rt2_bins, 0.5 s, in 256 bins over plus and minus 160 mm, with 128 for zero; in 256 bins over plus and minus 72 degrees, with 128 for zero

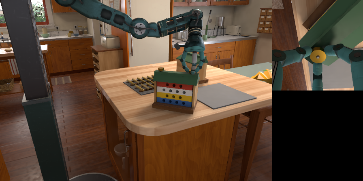R 575 -253 1119, 0 1 -100, 56 83 1, 27, tips 0 -21 152, 20 11 151, -19 11 152. Base. Camera -23 -971 1377, 36 86 -37, 92 -40 -3

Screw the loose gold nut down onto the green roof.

0 128 128 128 128 128 223 197 128 125 129 130 129 129 126 129 128 128 128 128
